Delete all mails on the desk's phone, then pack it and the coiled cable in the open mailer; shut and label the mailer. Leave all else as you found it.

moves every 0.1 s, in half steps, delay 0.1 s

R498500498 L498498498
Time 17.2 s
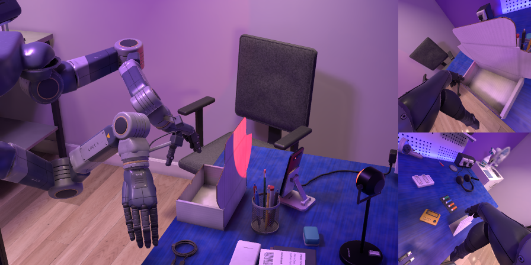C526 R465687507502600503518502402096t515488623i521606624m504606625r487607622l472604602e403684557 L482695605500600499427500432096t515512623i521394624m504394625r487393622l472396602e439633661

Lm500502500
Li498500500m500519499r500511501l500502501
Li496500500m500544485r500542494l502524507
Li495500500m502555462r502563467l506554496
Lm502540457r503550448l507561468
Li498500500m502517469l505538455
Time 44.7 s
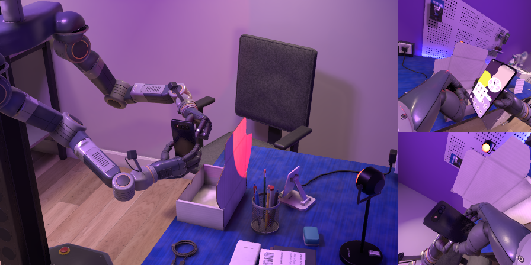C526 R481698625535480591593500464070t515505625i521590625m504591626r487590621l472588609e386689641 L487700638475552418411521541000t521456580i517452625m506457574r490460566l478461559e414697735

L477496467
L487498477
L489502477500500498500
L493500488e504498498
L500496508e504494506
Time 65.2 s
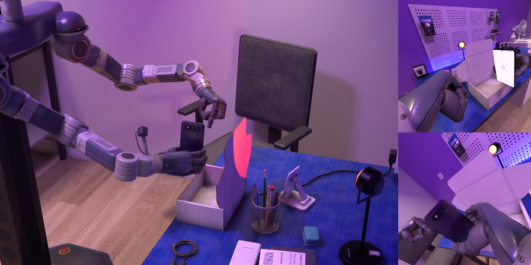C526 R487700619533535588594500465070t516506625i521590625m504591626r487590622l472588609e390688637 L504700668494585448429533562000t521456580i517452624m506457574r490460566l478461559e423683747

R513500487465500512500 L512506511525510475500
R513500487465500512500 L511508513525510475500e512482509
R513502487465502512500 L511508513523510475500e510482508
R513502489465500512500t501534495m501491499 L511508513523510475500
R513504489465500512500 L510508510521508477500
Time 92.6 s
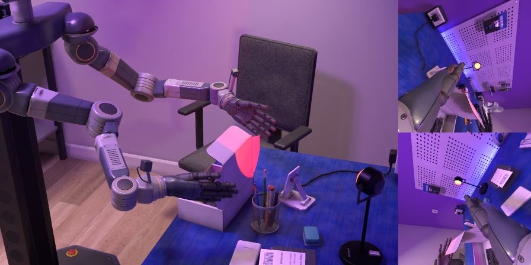C526 R498679564554480582582534454030t556604574i526643597m504653602r483646597l460623585e424664606 L532681641479481404410466527029t555396574i527356596m504347602r482355598l460377585e445685724

R529518519498520500500 L543514444
R532518534498522500500 L528508451500504500500
R514504539500512500500 L495496468
R496492538498504500500 L471490483502498498500
R486492535494502502500 L462492490504498496500
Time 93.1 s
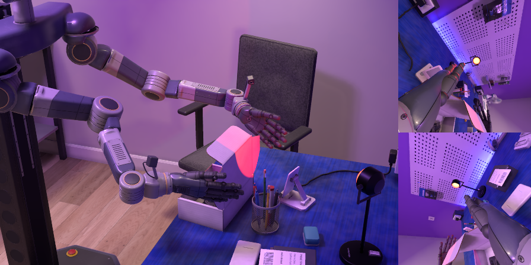C526 R504682572564482575576533444030t556604574i526643597m504653602r483646597l460623585e422664618 L535682630473482406411467532029t555396574i527356596m504347602r482355598l460377585e451681714

R481500529492502504500 L464500496506498494500e481512527
R477508525492502504500 L464506500508498494500e481512531
R475512525490502504500 L462510504510498494500
R473514525490502502500 L462514504508498494500
R475512525492502502500e487502527 L464514502506498494500l499501501
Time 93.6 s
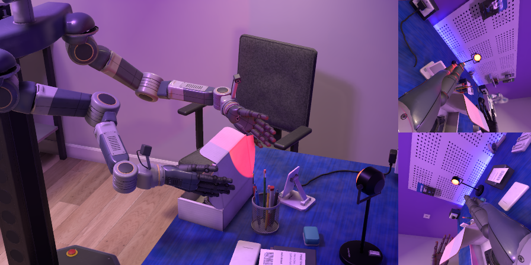C526 R498685579566491574573530439030t556604574i526643597m504653602r483646597l460623584e418666628 L526684631474491404409470527029t555396574i527356596m504347602r482355598l461376584e445686723

R481512521498502502500 L468512499502496498500
R489506518504504500500 L476506495500496502500
R497500514508504502500l499500501 L484500491498496508500l499502502
R503496512514506507500 L491496486497494514500l498502502
R509494514518510511500l499498503 L491494482501490520500
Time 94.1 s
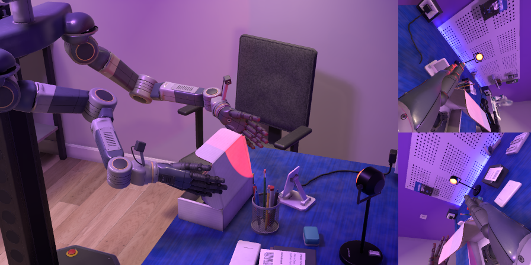C526 R496686583570492571568534436030t556604574i526643597m504653602r483646597l461625582e416664634 L522686631480491402408466522029t555396574i527356596m504347602r482355598l461377585e440688726

R511492515516508511500l499498502 L493494484501490520500
R508494510510504506500l499498502 L494496490
Rl499499501
Rl499498503
R500498500
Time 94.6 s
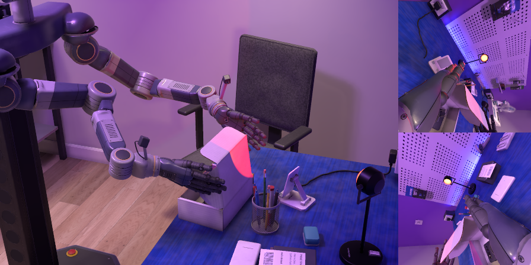C526 R498685584574492567563542435030t556604574i526643597m504653602r483646597l460624584e415661638 L521685629485491401411458517029t555396574i527356596m504347602r482355598l460378585e441686729

R504498504504500504500l499499501 L496498490504500506500
R513498515505504514500l500498502 L497498480513494515500
R521498523505506520500l500498502 L495498472521490521500e553412528
R521498527503508522500 L494500466525490523500e565384519
R521498527501506522500 L494504462527494525500e564378497
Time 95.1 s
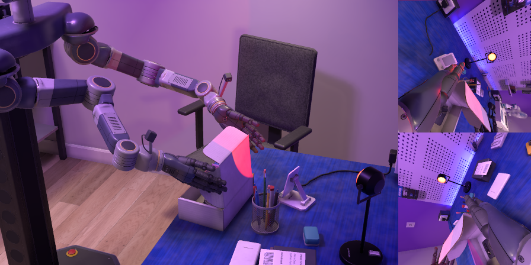C526 R501686588578502563553552433030t556604574i526643597m504653602r483646597l460620589e414655642 L521686624491504401417445505029t555396574i527356596m504347602r482355598l460378585e451668734

R519498527499502522500l499501498 L494506462527496525500
R519498521499498520500l499501497 L506510460527496525500l499501501
R525494513499492520500l499501497 L532516453523492525500
R526492507499490516500l500501497 L540516454519492525500
R518496507l500501497 L524510467515496527500
